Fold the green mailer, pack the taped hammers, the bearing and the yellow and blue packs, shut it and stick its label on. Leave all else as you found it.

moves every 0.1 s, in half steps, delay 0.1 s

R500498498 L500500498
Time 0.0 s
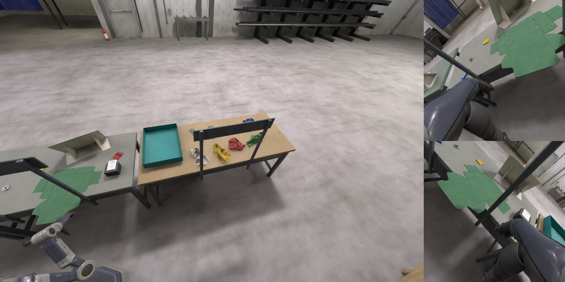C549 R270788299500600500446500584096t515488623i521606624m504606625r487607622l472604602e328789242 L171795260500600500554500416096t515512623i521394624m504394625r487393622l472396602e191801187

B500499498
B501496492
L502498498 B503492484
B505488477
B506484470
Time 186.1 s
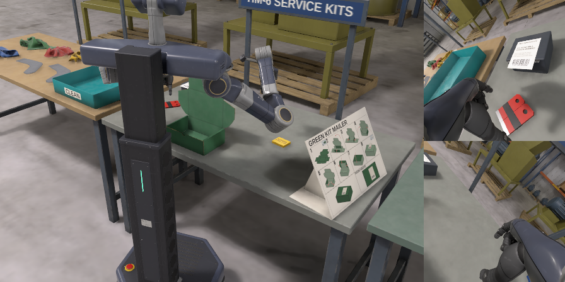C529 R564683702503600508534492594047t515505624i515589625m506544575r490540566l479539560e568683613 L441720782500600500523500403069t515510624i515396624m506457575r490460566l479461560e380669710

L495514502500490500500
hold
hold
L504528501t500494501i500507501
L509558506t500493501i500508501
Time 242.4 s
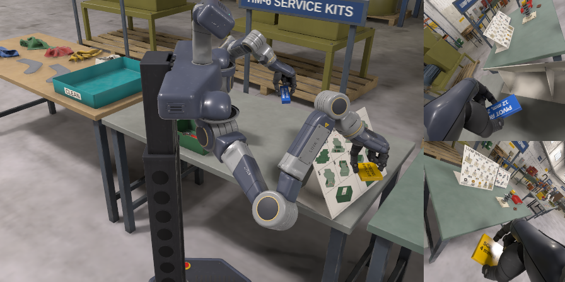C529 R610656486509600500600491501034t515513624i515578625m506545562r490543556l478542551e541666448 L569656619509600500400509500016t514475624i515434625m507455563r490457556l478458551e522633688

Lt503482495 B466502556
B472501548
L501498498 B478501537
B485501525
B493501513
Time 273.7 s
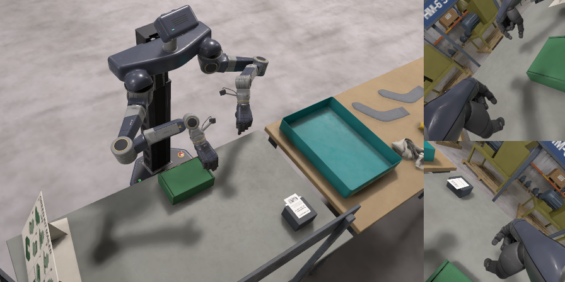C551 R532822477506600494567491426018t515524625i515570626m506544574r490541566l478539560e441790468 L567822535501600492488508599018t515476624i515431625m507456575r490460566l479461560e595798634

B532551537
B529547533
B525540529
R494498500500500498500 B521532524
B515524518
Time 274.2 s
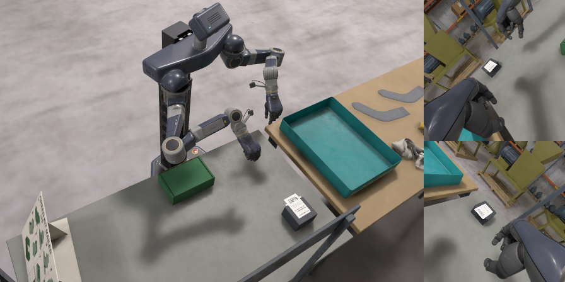C551 R575822492506600494575491435018t515524625i515570626m506544574r490541566l478539560e489789472 L603823554502600492475508597018t515476624i515431625m507456575r490460566l479461560e619798657

B509515510
hold
hold
hold
hold
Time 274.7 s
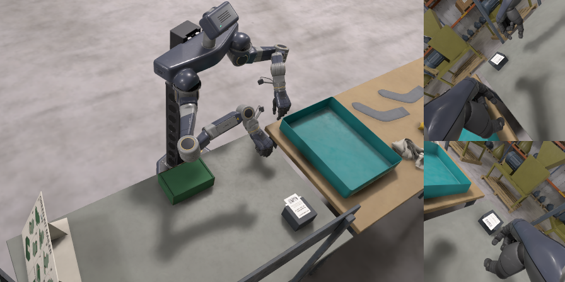C551 R590822499507600495578491438018t515524625i515570626m506544574r490541566l478539560e501790474 L614822562503600492471508595018t515476624i515431625m507456575r490460566l479461560e625798663

hold
hold
hold
hold
R502502496498502498500
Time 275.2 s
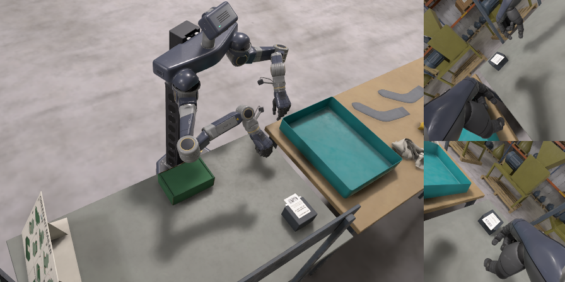C551 R590822499507600495578491438018t515524625i515570626m506544574r490541566l478539560e501790474 L614822562503600492471508595018t515476624i515431625m507456575r490460566l479461560e624798663

R533518476490510490500
R564534455483518479500
R579542446477522475500e543530512
R581546442475522475500e551528516
R581546444473522477500e557532521
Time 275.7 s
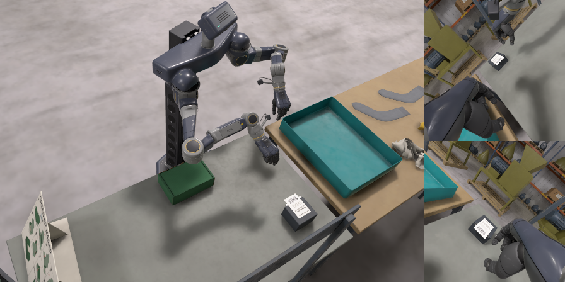C551 R602828490518597482569475432018t515524625i515570626m506544574r490541566l478539560e507794475 L614822562503600492471508595018t515476624i515431625m507456575r490460566l479461560e625798663

R579550446473524477500e565534527
R574560452471524477500
R564564457473522479500
R537542476483512487500
hold
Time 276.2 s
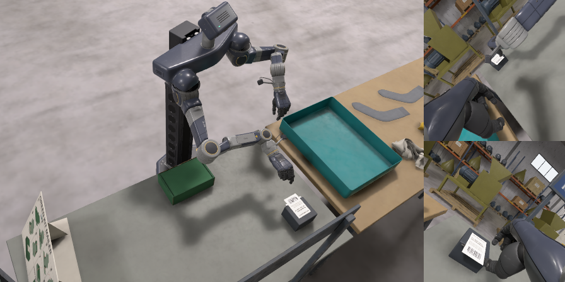C551 R623843474529584454545446429018t515524625i515570626m506544574r490541566l478539560e524805483 L614822562503600492471508595018t515476624i515431625m507456575r490460566l479461560e624798663

hold
R496498500
R498504500496502498500
R500526498482502489500
R498548498469500480500e511534521
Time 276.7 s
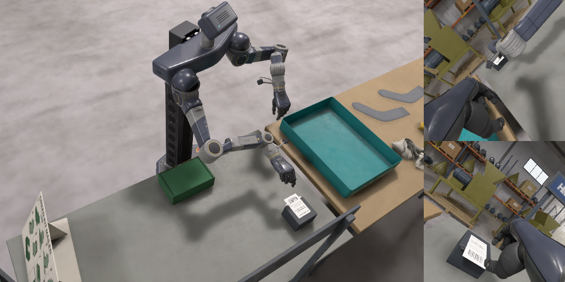C551 R625845473531581450543442431018t515524625i515570626m506544574r490541566l478539560e526806485 L614822562503600492471508595018t515476624i515431625m507456575r490460566l479461560e624798663

R498558498461500476500e517542531
R498558498461500474500e524548541
R502556494463500474500e532548552
R509550486465498478500
R517532471479498487500
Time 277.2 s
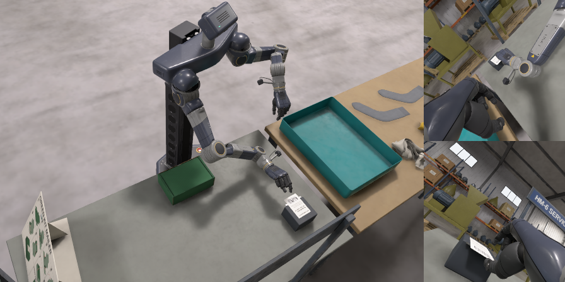C551 R626859470545552427527415455018t515524625i515570626m506544574r490541566l478539560e531818494 L614822562503600492471508595018t515476624i515431625m507456575r490460566l479461560e625798663

R522512459
R513500471
R502498490500502500500
hold
R496500500500500500500
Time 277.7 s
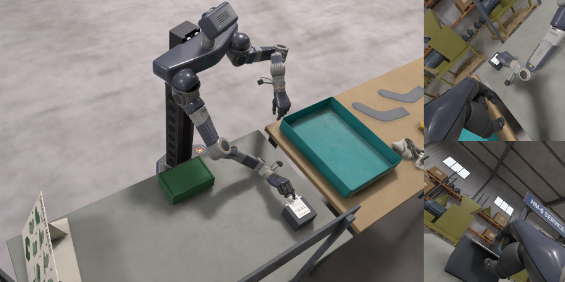C551 R630863463548542423522409464018t515524625i515570626m506544574r490541566l478539560e537821501 L614822562503600492471508595018t515476624i515431625m507456575r490460566l479461560e625798663

hold
Rt500506500i500495500
Ri500494500
Rt500506500i500494500
Rt500505500i501494500
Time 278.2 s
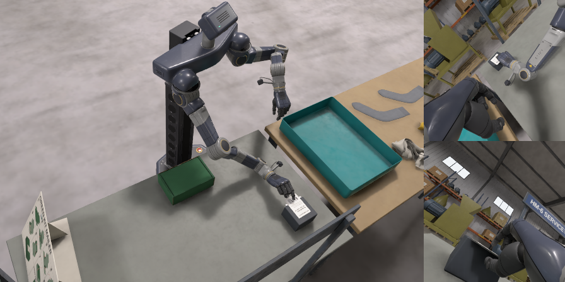C551 R630863463548542423522409464012t515528625i515566626m506544574r490541566l478539560e537821501 L614822562503600492471508595018t515476624i515431625m507456575r490460566l479461560e624798663

Rt500505500i501494500
Rt500505500i501494500
Rt500505500i500494500
Rt499505500i500494500
Rt500505500i501494500
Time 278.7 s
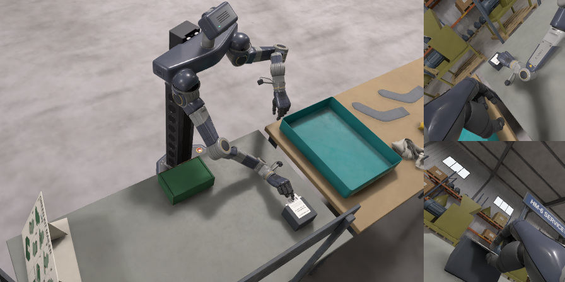C551 R630863463548542423522409464000t515536625i516557626m506544574r490541566l478539560e537821501 L614822562503600492471508595018t515476624i515431625m507456575r490460566l479461560e624798663

Rt500505500i501495499
Rt501503499
R498498500t501507497i501492497m500500498r500500498l501500499
Rt501512495i501489496m500500497r500500497l501500497
Rt501513495m500500497
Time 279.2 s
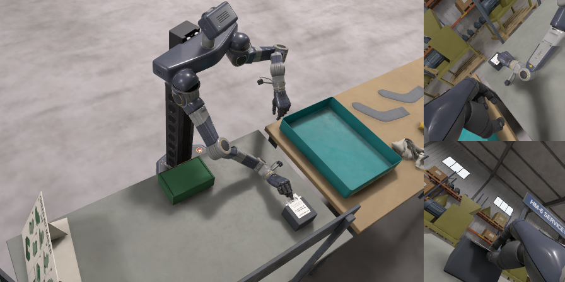C551 R630863463548542423522409464000t515538625i517553626m506544574r490541566l478539560e537821501 L614822562503600492471508595018t515476624i515431625m507456575r490460566l479461560e625798663

Ri502490496m500500497r500500497l501500497 L504498496
R498502502t501511496m500500497r500500497 L533498472
R498500502m500500497l501501498 L563498447
R498492502t501512496m500500497r500500497l500500498 L569498443e522490453
R498478502 L556498453e518488463
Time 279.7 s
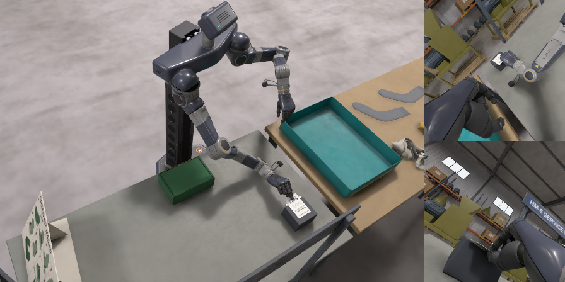C551 R630862463548542423522409464000t515539624i517551625m506544569r490540561l479539555e537821501 L622822556502600492471508595018t515476624i515431625m507456575r490460566l479461560e627798658

R498464502m500500497r500500497l500500498 L529498473
R496452504 L506496494
R496438504t501512496i501493497m500500497r499501498l500501498e491468472 L498496502
R496424500e492460468
R496420500500496500500e484458465 L498500500
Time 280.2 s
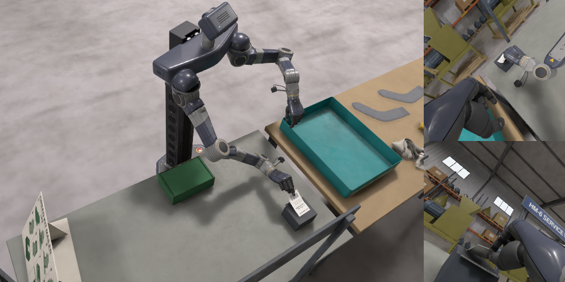C551 R630852464548542423522409464000t515539624i517549625m506544565r490540558l479540552e534816495 L630822549503600492471508595018t515476624i515431625m507456575r490460566l479461560e629796653

R494418502500492500500t502512496m500501499r500501499l500501499e472456461
R479414513500484500500e458450452
R465414526500476498500
R452418536500472498500r500502499l500501500
R446424543498472500500e428448459
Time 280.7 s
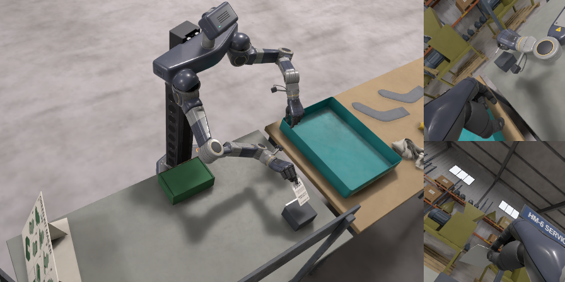C551 R627829467556543429526410467000t515539624i517549625m506545563r490542556l478541551e524803482 L630822549503600492471508595018t515476624i515431625m507456575r490460566l479461560e629796653

R444430547498472500500e432446467
R448438546500474500500e435450475
R467462528500484500500e461472488
Re490490498
hold
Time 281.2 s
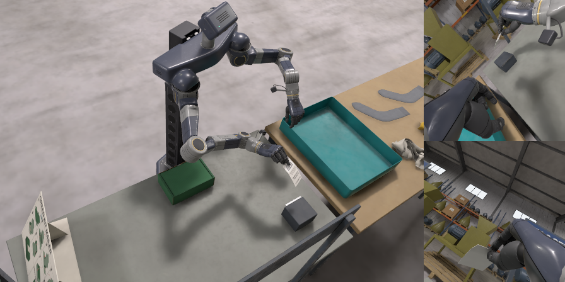C551 R614812478571542443533409474000t515539624i517549625m506545563r490543556l478542551e506790474 L630822549503600492471508595018t515476624i515431625m507456575r490460566l479461560e629796653

hold
hold
hold
R496496502
R496494502 L496498502
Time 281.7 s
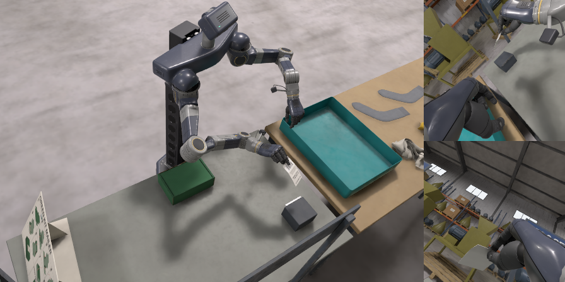C551 R614813478571542444533409474000t515539624i517549625m506545563r490543556l478542551e506790474 L630822549503600492471508595018t515476624i515431625m507456575r490460566l479461560e629796653

R498496500 L498498502
Rt503512496i501494498
hold
hold
B498499497
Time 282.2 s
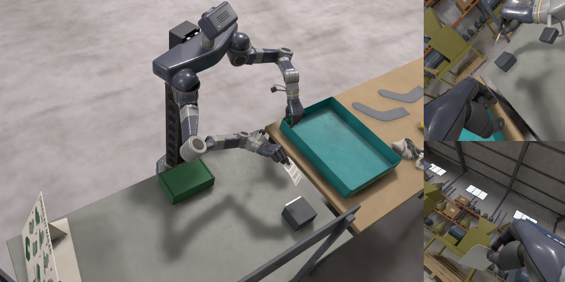C551 R614812478571542444533409474000t515539624i517549625m506545563r490543556l478542551e506790474 L630822549503600492471508595018t515476624i515431625m507456575r490460566l479461560e629796653

B493496489
B485492477
B477488464
B469484453
B463482444
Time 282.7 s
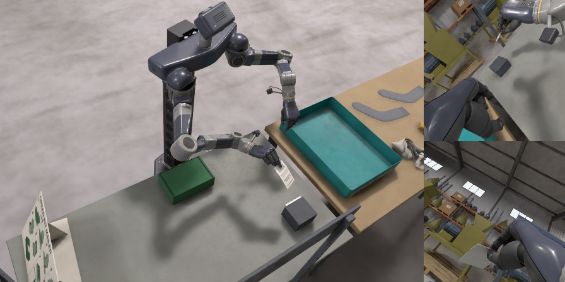C551 R600812473567542439532409472000t515540624i517550625m506545563r490543556l478542551e490790476 L620822543502600492477508597018t515476624i515431625m507456575r490460566l479461560e626796647

B458480436
B455478430
B452477427
B451477425
Rt504512495 B451477425
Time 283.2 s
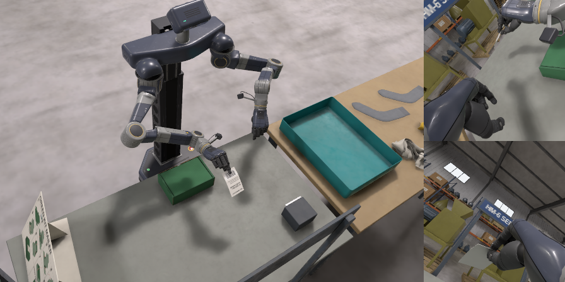C551 R540812462550542424524409465000t515540624i517550625m506545563r490543556l478542551e435790492 L576822525500600492502508600018t515476624i515431625m507456575r490460566l479461560e608796624

B453478428
B456480433
B461481440
R506500502500500500500 B467483449
B474487459
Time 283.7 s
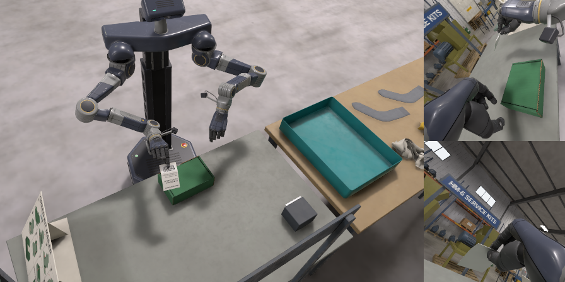C551 R475812468528542414513409460000t516540624i517550625m506545563r490543556l478542551e383790524 L527822519498600492528508595018t515476624i515431625m507456575r490460566l479461560e584796605

B481491470
B489494482
hold
hold
R533520514500492500500 L512518459502512500500 B500500500
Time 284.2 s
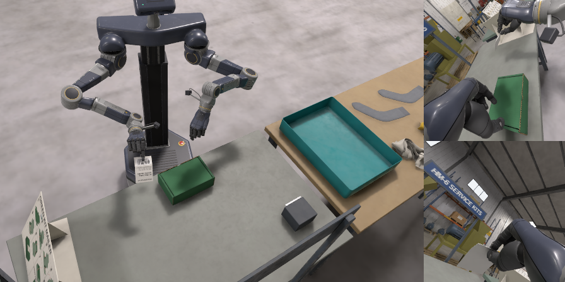C551 R452812474520542411509409459000t516540624i517550625m506545563r490543556l478542551e366790539 L509822520497600492538508592018t515476624i515431625m507456575r490460566l479461560e574796600

R560540533500484500500e537526486 L516534419504522498500
R566548537500482500500e545530484 L515538403506526496500
R566548535500482500500e547532486 L517538403504528496500
R568548535500482500500e547532488 L519538401504528498500
R568548535500482500500e549530490 L519538405504526496500
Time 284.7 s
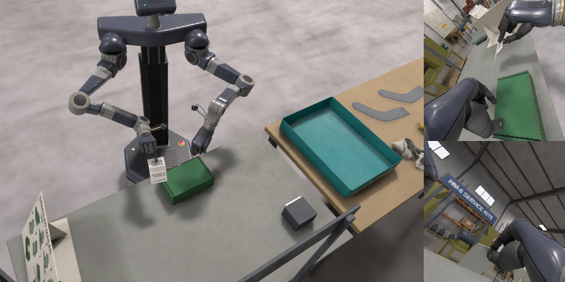C551 R467822481531542415515409460000t516540624i517550625m506545563r490543556l478542551e374796536 L513830499498600497555503584018t515476624i515431625m507456575r490460566l479461560e567797587

R568546535500482500500e550530492 L514530425502520496500
R568546535500482500500e550528494 L508520448500514498500
R568548535500482500500e552528496 L503508474
R562544533500482502500e550526498
R539526522e530514499 L500498502498500500500
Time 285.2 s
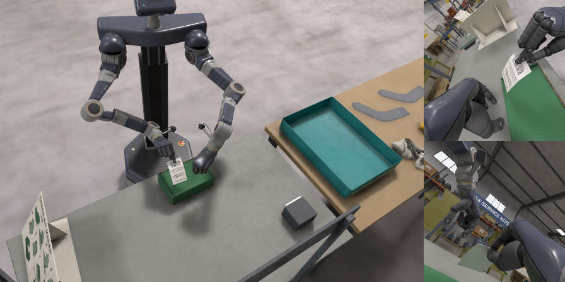C551 R487836490545542421521409463000t516540624i517550625m506545563r490543556l478542551e388805534 L516838481500600501568499574018t515476624i515431625m507456575r490460566l479461560e555796572

R512506509500496500500
hold
hold
hold
R502520504500502500500 L480514499
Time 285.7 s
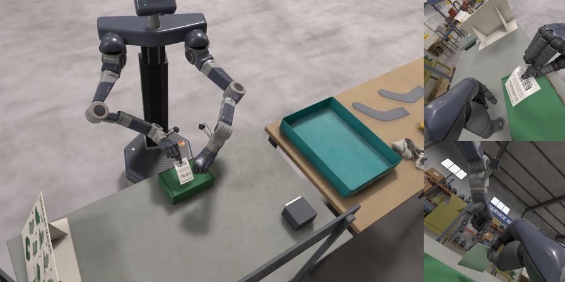C551 R492839492548543424523410465000t516540624i517550625m506545563r490543556l478542551e392806534 L516838481500600500568500574018t515476624i515431625m507456575r490460566l479461560e555796573

R504542506500506500500 L462528496500502500500
R502548508500506500500 L452536494
R495546512500506500500e521530511 L454536494498502498500
R491546516500506500500e521528511 L456536496
R491542518500506500500 L460538500500502500500
